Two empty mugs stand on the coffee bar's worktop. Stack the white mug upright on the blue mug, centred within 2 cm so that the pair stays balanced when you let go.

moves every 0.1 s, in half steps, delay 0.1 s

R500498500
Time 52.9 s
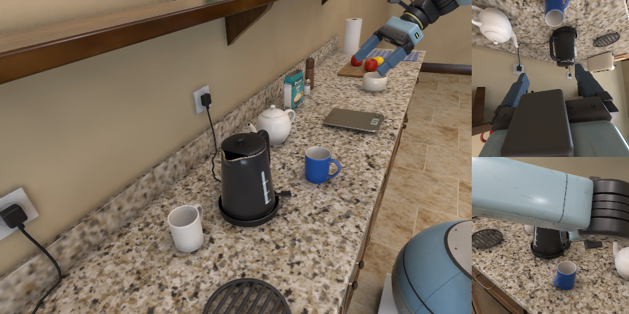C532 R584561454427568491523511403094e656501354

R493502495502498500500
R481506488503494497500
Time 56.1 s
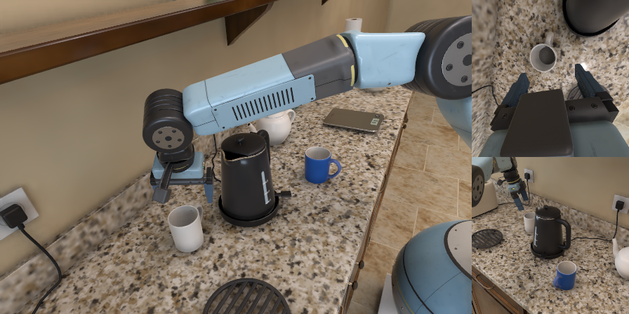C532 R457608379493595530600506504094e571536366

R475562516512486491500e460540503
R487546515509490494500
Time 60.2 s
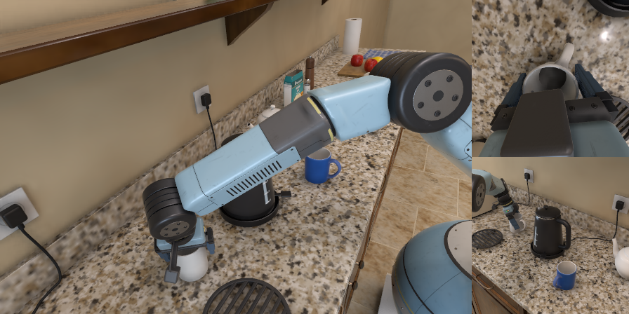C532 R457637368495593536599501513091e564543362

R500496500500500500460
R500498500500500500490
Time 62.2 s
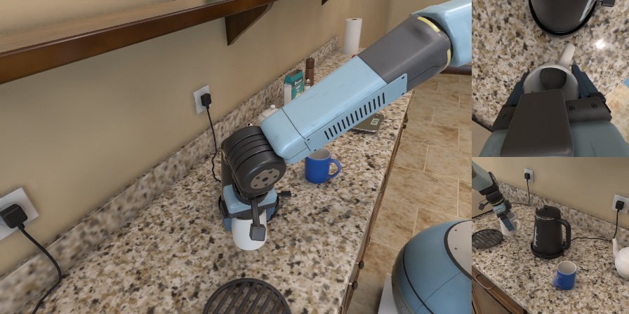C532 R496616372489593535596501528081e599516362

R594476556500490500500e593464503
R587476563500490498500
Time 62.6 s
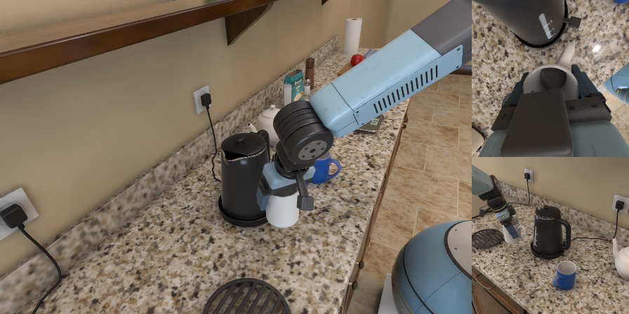C532 R515612383486593534594501535081e619507362

R569474583500490500500
R564474587500490500500
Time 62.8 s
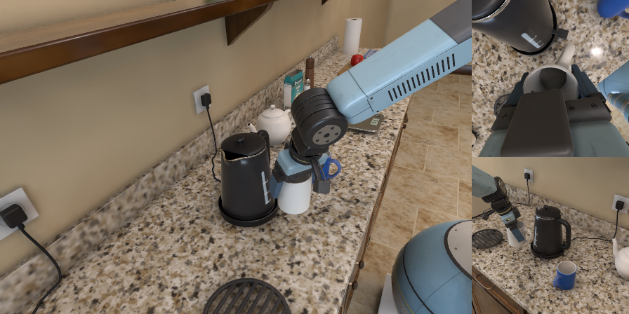C532 R524609394484593533592501540081e631504360

R556476590500490500500
R555476593500488500500
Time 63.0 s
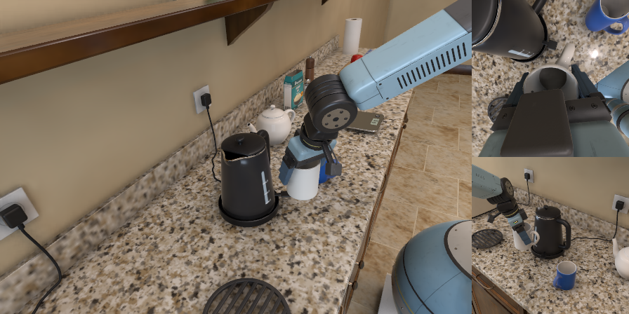C532 R530607403483593532590501543081e636503359

R549478596502488500500
R548480598502490500500
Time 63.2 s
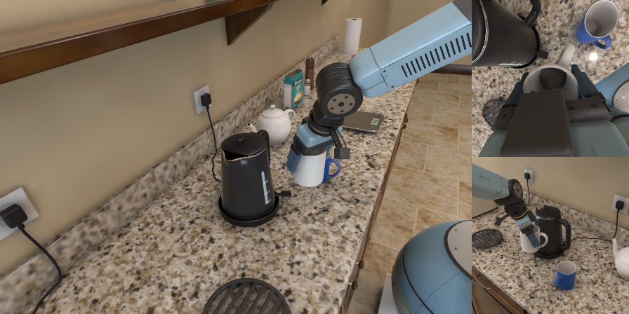C532 R536605413482593532588501548081e640502359

R542482599500490500500
R542484599500490500500
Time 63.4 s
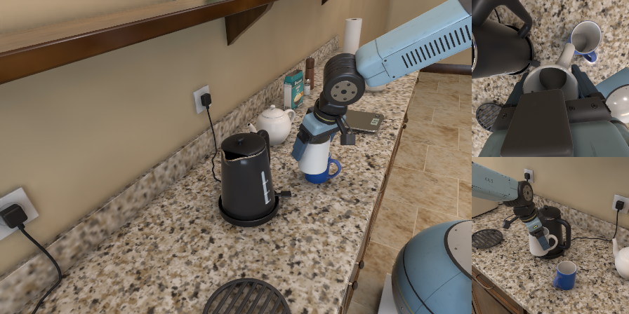C532 R540604423480593531586501551081e641502359

R538490600500490500500
R537496596502490500500
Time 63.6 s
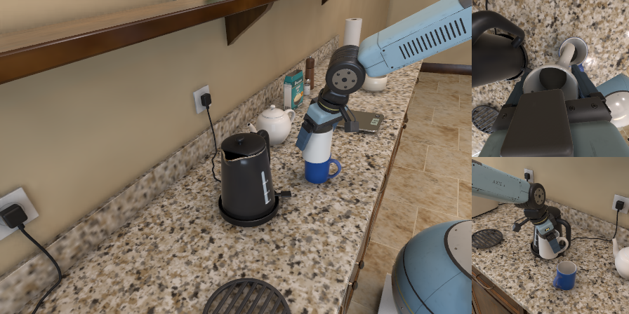C532 R544603433479593530584501554081e641502361

R530506584502490500500
R524516564500492500500e491504533
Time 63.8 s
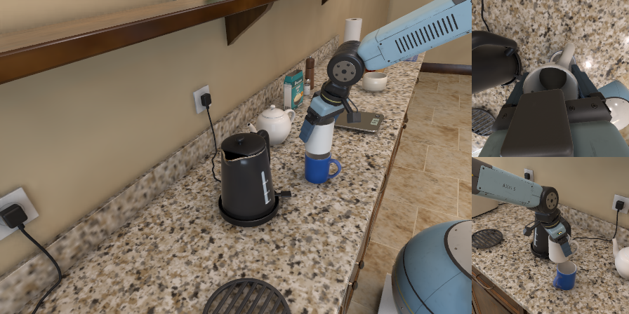C532 R548604443478593530582501557081e641503364

R515522542
R509522523
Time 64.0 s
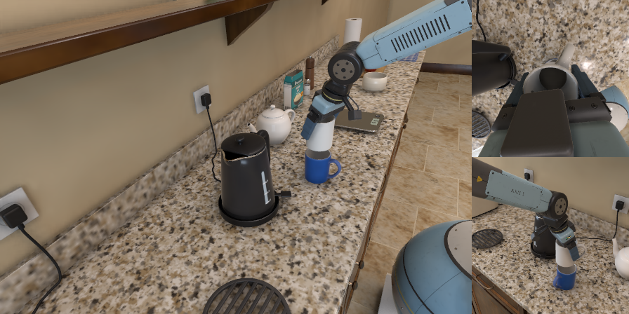C532 R550606448478593529581501558081e640503367

R501514506
hold
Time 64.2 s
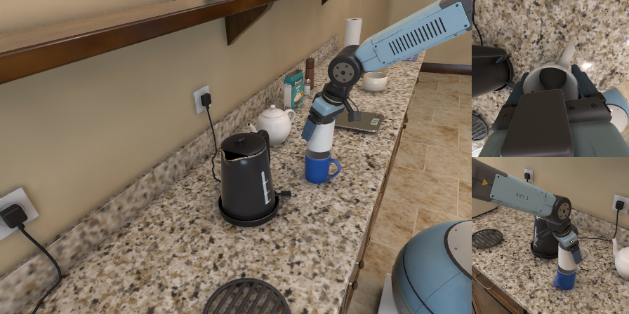C532 R550609449478593529581501558081e639504368

hold
hold
hold
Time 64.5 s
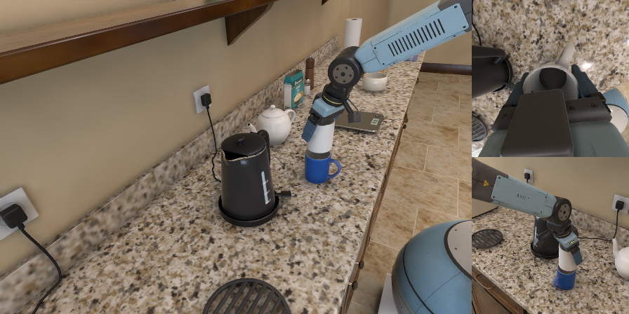C532 R550609449478593529581501558081e639504368

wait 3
R500496498
hold
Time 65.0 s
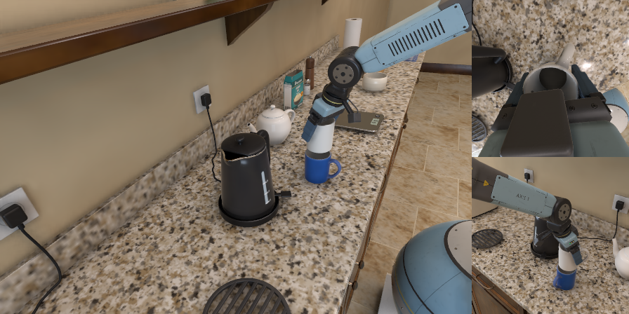C532 R550609449478593529581501558081e639504368

hold
hold
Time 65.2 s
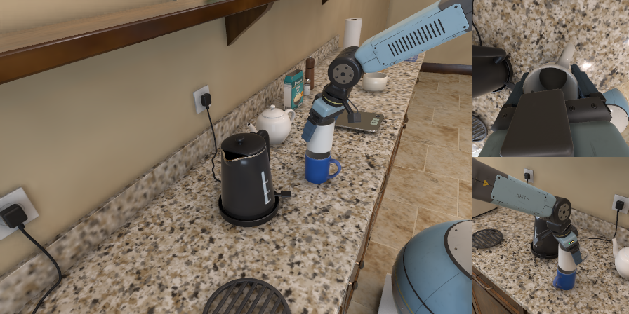C532 R550609448478593529581501558081e639504368

R500498500
R500502498
R499504496
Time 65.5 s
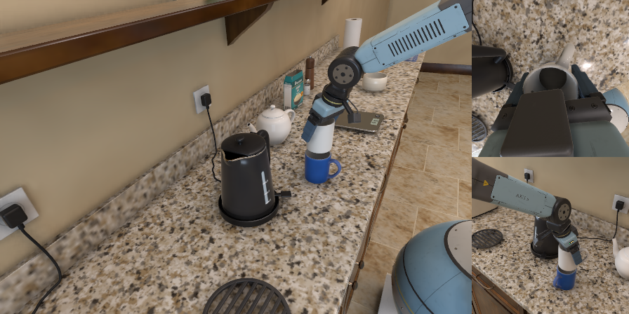C532 R550609448478593529581501558081e639504368

R497504497
R497504497
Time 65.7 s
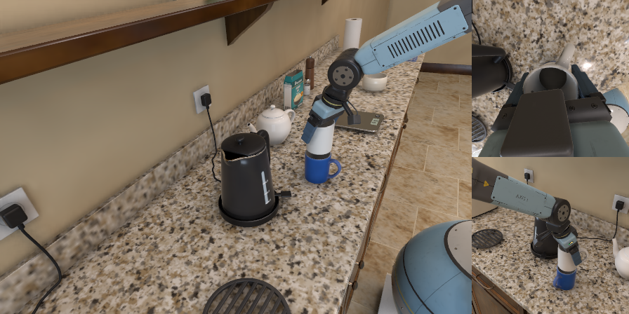C532 R550610448478593529581501558081e639504368

R500506498
R500506498
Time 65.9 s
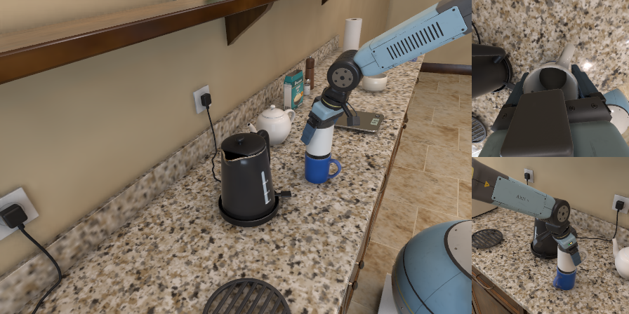C532 R549611448478593529581501558081e638504368

R500506500
R500504500
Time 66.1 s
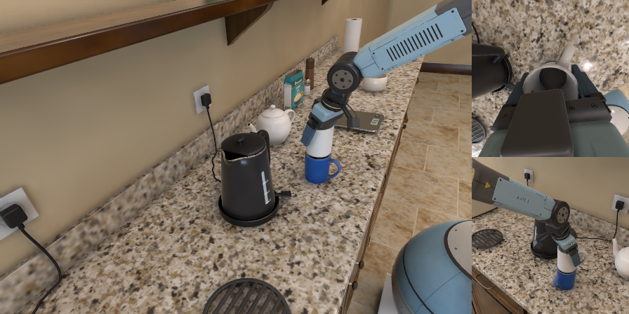C532 R549612447478593529581501558081e638504369

R502504500
R502504500
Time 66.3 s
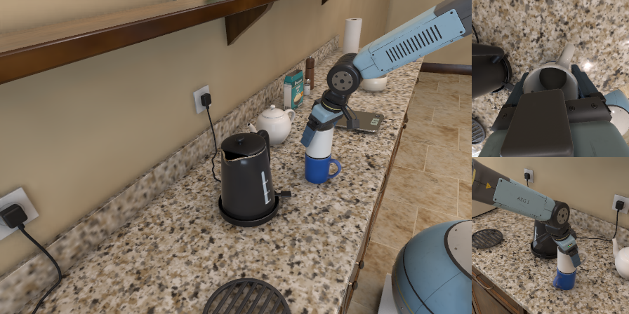C532 R549613447478593529581501558081e638504369

R500504500
R500504500
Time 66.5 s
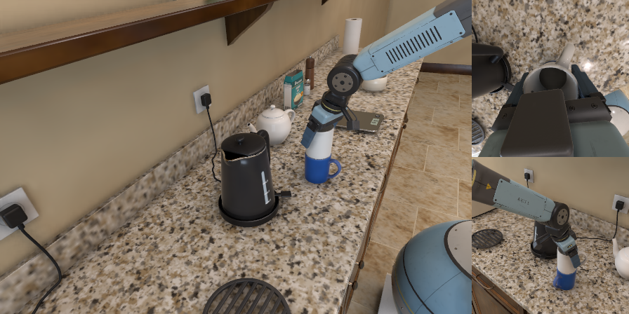C532 R549614447478593529581501558081e637504369

R500504500
R502504500
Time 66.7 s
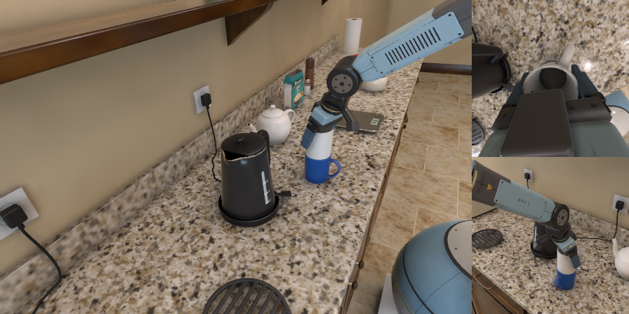C532 R549614447478593529581501558081e637504370

R500496500
hold
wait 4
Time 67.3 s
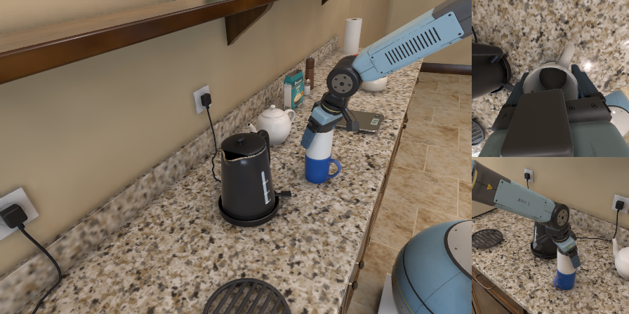C532 R549614447478593529581501558081e637504370

R500498500500500500513
hold
hold
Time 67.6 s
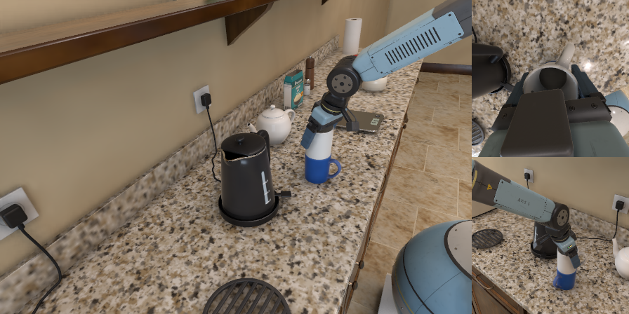C532 R549614447478593529581501558087e637504370

hold
hold
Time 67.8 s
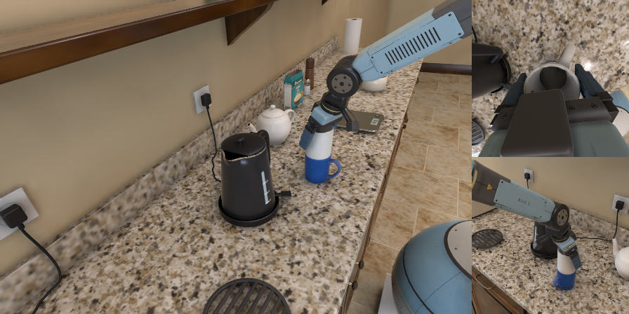C532 R549614447478593529581501558094e637504369

hold
R504492499
R507476494
R512454487
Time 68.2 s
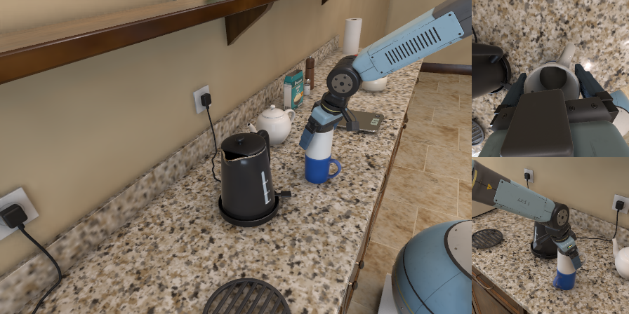C532 R549614447478593529581501558094e637504369

R516432478
R522416471
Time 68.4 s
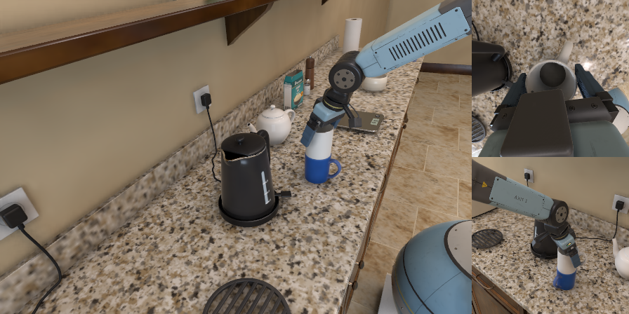C532 R550609446478593529581501558094e640503367

R527406465
R532406460
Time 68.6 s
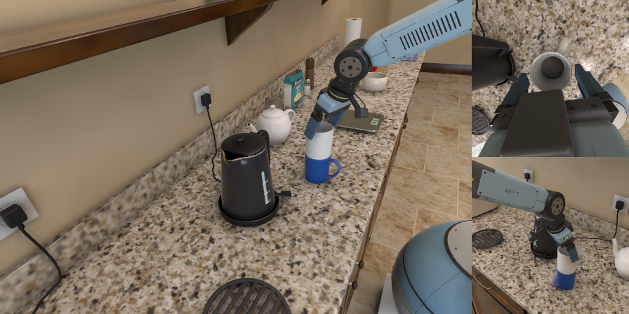C532 R552601443478593529581501558094e644502361

R534414458
R530432461
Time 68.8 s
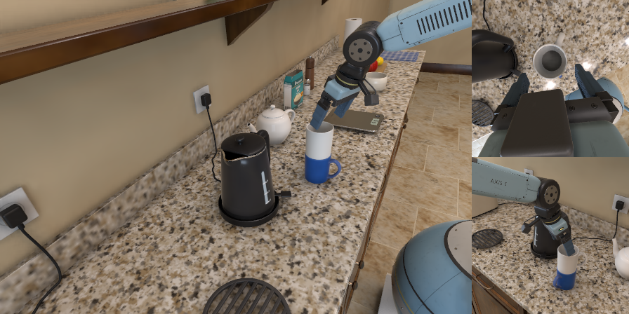C532 R557589438478593529581501558094e653501352

R524452470
R516470480
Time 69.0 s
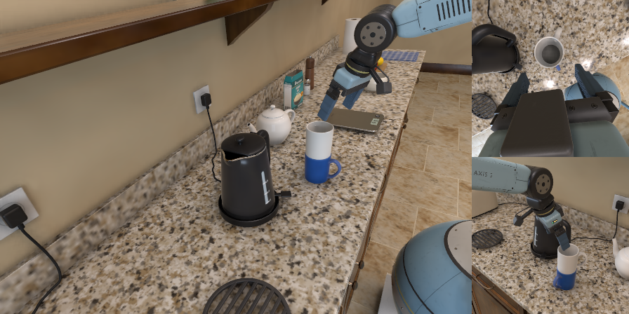C532 R560583434478593529581501558094e657501348

hold
hold
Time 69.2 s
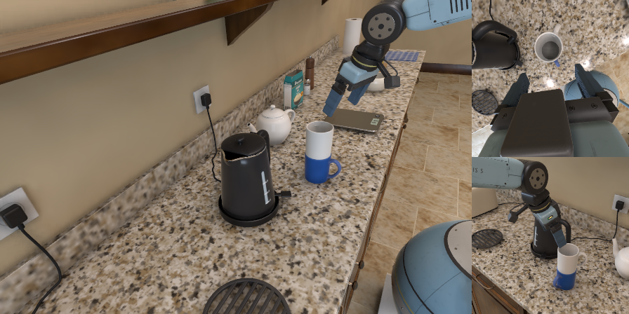C532 R561580432478593529581501558094e658501346

hold
hold
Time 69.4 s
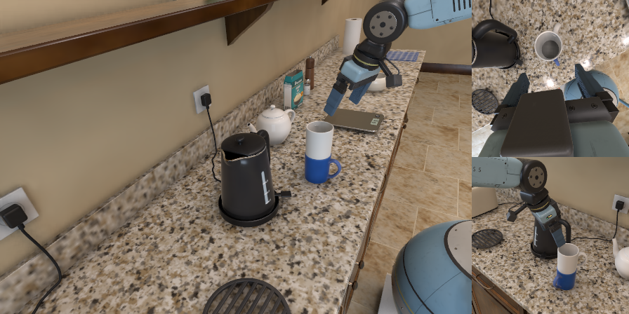C532 R561580432478593529581501558094e658501346

hold
R500498500
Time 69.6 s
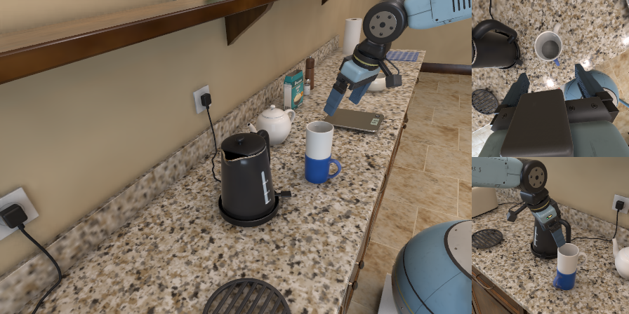C532 R561580432478593529581501558094e658501346

hold
hold
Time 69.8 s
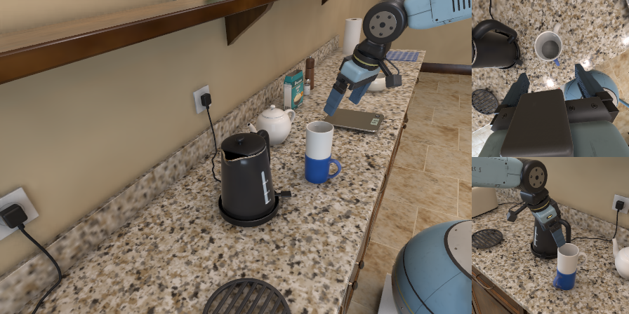C532 R561580432478593529581501558094e658501346

hold
hold
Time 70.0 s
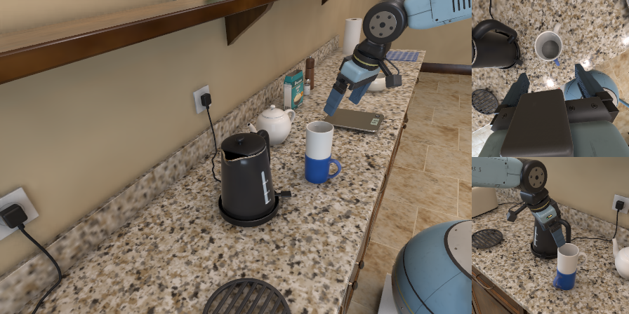C532 R561580432478593529581501558094e658501346

hold
hold
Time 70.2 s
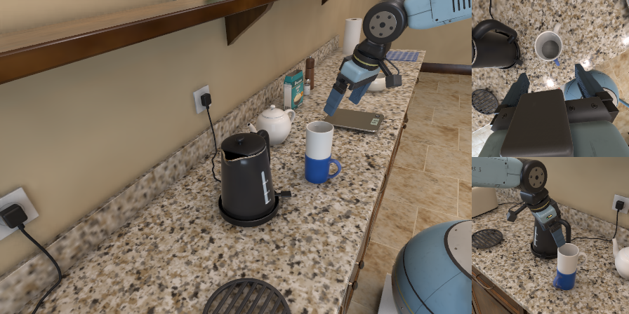C532 R561580432478593529581501558094e658501346

done
